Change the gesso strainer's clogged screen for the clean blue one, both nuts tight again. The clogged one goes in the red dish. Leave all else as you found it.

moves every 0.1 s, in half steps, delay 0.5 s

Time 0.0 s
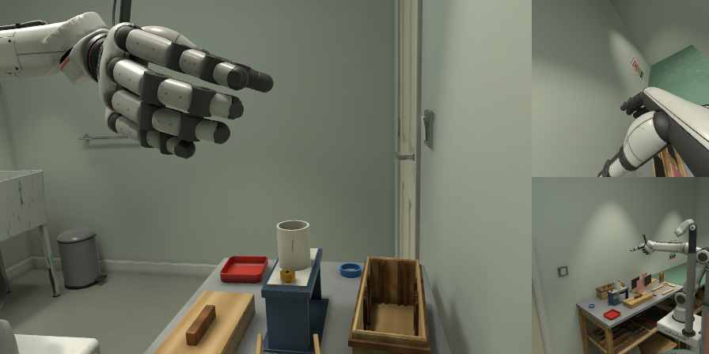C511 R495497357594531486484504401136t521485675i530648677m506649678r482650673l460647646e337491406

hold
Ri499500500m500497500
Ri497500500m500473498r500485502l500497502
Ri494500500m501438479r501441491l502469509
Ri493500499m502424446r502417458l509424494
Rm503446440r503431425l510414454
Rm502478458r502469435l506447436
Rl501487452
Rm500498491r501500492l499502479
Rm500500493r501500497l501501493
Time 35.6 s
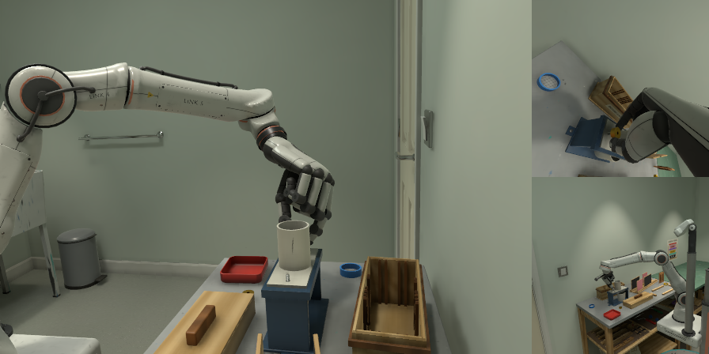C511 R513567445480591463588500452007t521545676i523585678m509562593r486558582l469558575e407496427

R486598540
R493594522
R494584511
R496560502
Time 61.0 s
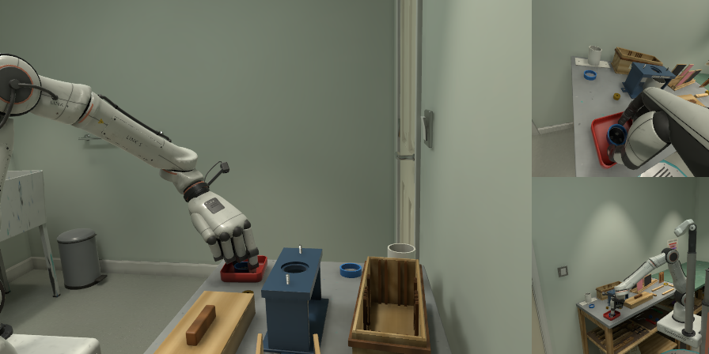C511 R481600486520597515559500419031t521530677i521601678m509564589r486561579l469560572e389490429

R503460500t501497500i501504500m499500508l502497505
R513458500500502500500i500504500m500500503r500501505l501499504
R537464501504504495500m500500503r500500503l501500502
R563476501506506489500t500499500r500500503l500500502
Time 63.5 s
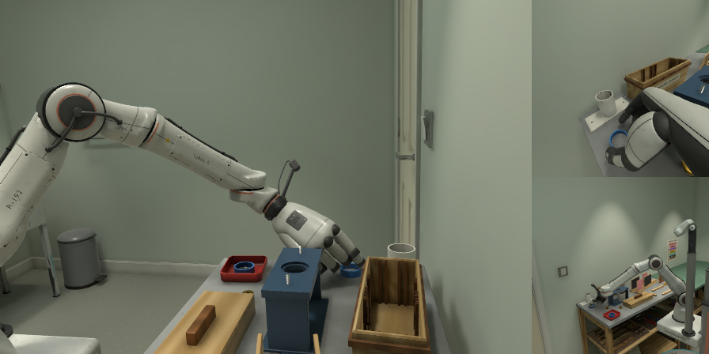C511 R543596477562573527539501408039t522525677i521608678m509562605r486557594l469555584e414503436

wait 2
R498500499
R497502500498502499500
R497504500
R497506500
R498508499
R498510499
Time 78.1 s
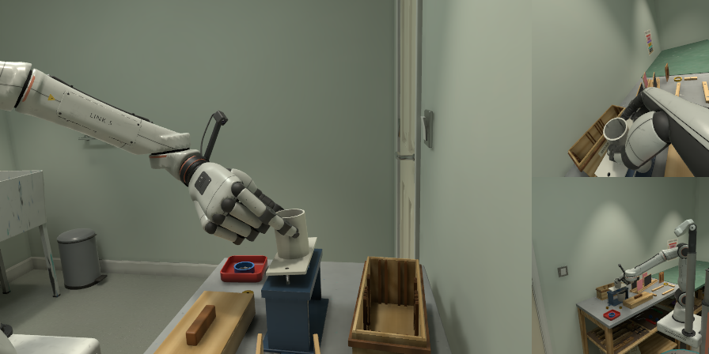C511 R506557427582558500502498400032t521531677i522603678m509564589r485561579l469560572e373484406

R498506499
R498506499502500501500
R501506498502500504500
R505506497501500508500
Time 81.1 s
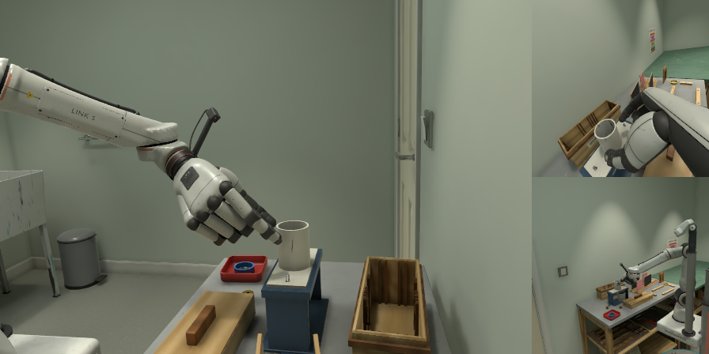C511 R495559428570571506512496401045t521521677i522612678m509563598r486559586l469557579e364485400

R496530525487476526500t500503499i500497500r500500499
R499534527489476527500t500509498i500492499m500500497r500500497l500501497
R499538530489476527500t500504500i500497500m499500500r500499500l501500500
R501542531489476527500i500496500m500500501r500500501l500500501
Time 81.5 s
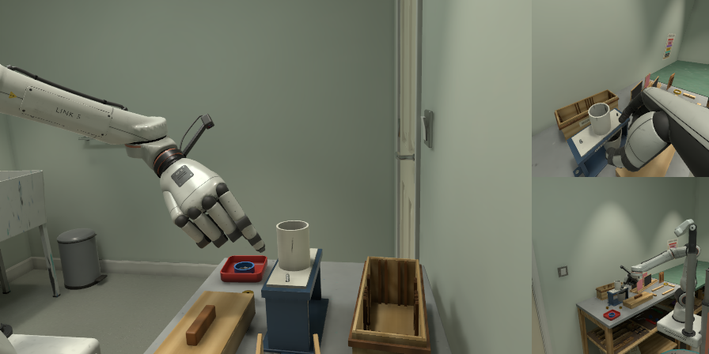C511 R489565432553584510530492405038t522525677i522608678m509562605r486557594l470555585e361485398

R501544534489476527500t500501501i500497501
R499552537489476527500t500504500
R498556542489478524500t500501500i500499500
R496562543490478523500t500507499i500494499m500500498r500500498l501500498
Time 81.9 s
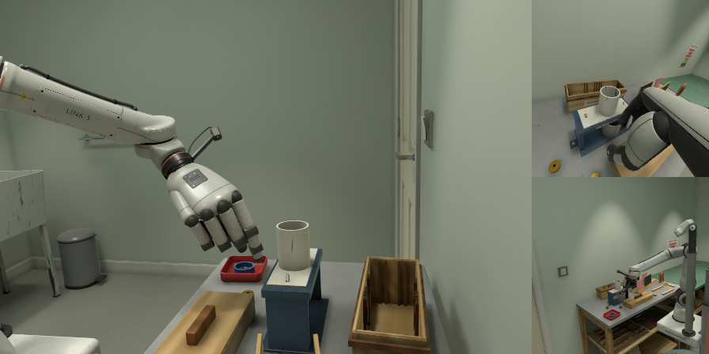C511 R487574438533594509548491413027t522533676i522601678m509562604r486557592l470556583e367484402

R493562541491480521500t500501500i499498500m499500500r500499500l501500500
R493552528496486515500t500504499i500494499m500500499r500500499l501500499
R496536512499492507500t499498500i499501500m500500501r500500501l500500501
R498516503t500499500
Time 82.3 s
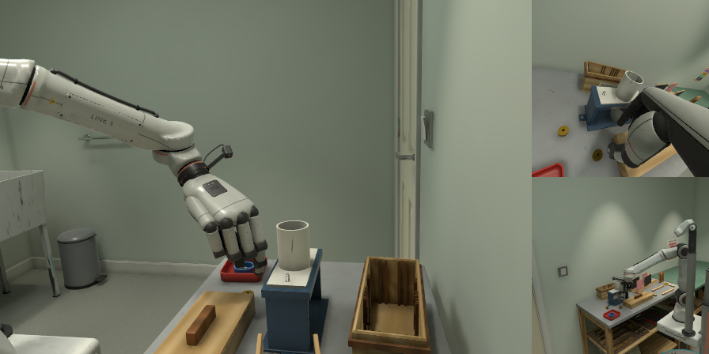C511 R486585447512599504564495423024t522535677i522599678m509562605r486557594l469555585e377485409

R498502499
hold
hold
hold
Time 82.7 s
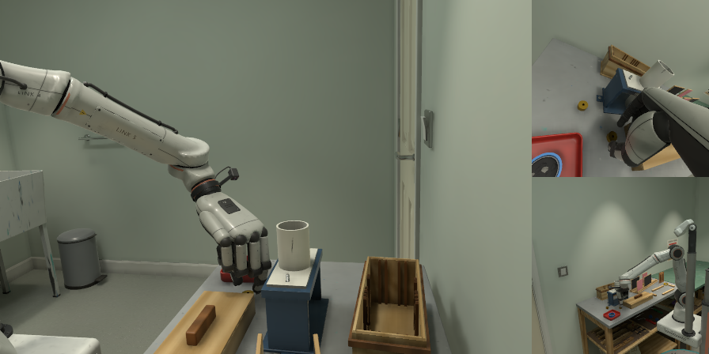C511 R484597453500600499572500431018t522538676i522595678m509561604r486557593l470555584e385486416

R500506497
R498514496
R498516496
R498514496
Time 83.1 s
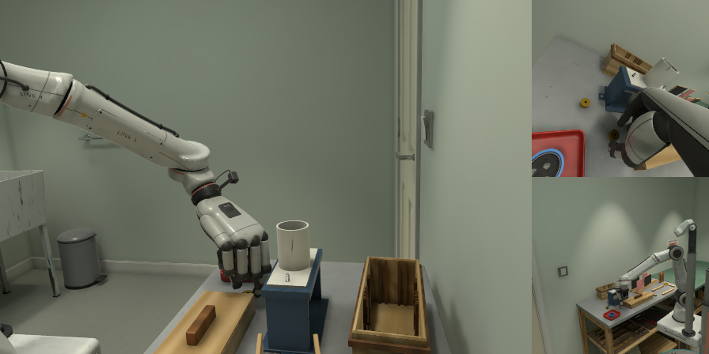C511 R484598453500600500573500431021t521537676i521597678m509561605r486557594l469555585e384486416

R499510494
R500506497t500502500i500497500
Rt500507500i500493500
Rt500511500i501489500
R498504499t500510500i501489500
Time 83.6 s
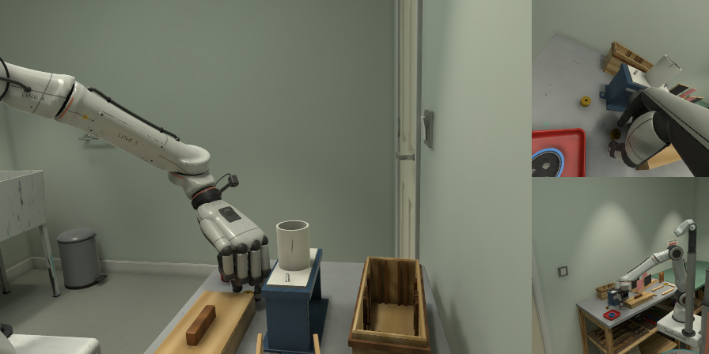C511 R484600453500600500573500431021t521537676i521597678m509561605r486557594l469555585e385486416

Rt500503499i501494498r500500499l501500499
Rt500506498i501490497m500500496r500500496l501501496
Rt501510497i502487496
Rm500500495r500500496l501501496
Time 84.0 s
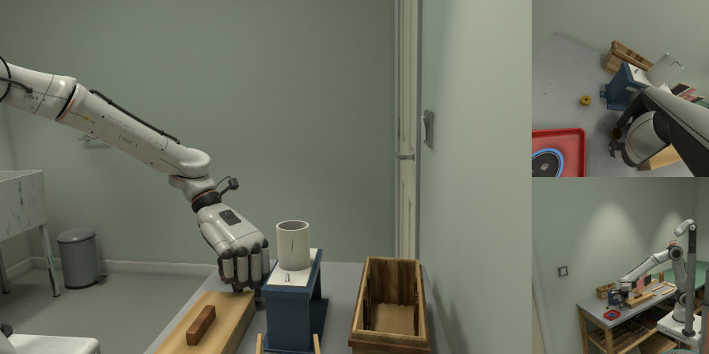C511 R485601452501600500573499431015t522541676i521594678m509561605r486557594l469555585e386486417

Rm500500495r500500496l501501496
R498500499t501511497r500500496
R498490499m500500496r500501496l500501497
R498472496m500500496r500501496l500501497
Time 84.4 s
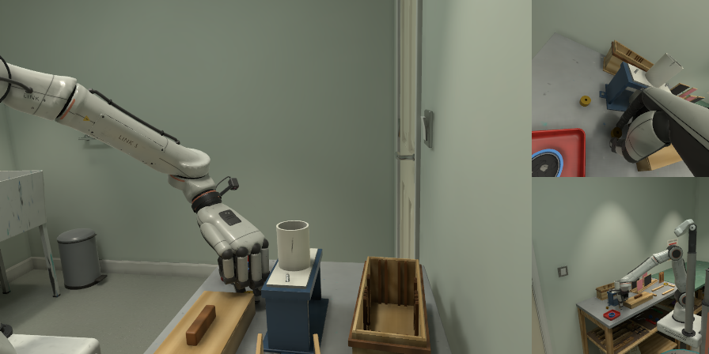C511 R485601452501600500572499431008t521546676i522588678m509562603r486557591l470556582e386487417

R496440486
R492418471500498500500t502511497m500500496r500501496l500501497
R492412453500496500500m500500496l500501497
R491414437500494500500
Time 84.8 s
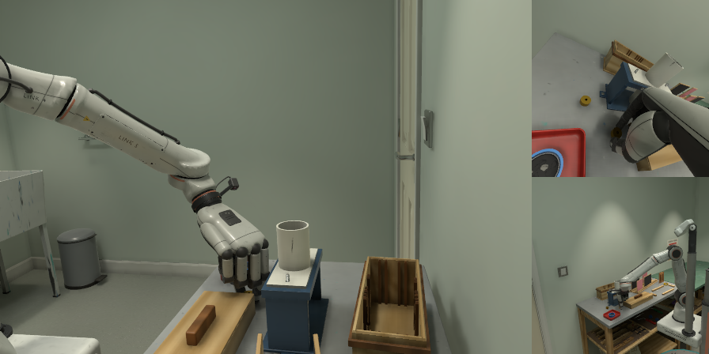C511 R485601452500600500573500431007t521546676i522587678m509562597r486557586l470557578e385487416

R494420424500490500500m500501497r499502498
R502428417499488502500
R523442413499484502500
R544454412498482499500
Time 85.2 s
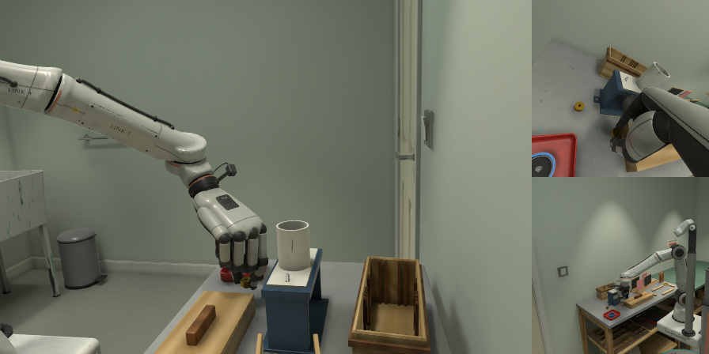C511 R484588448500600500573500432007t521546676i522587678m509562593r486558582l469559574e377485409

R563468420498482499500
R576476427498484499500
R576488440498488499500
R566498452498492496500
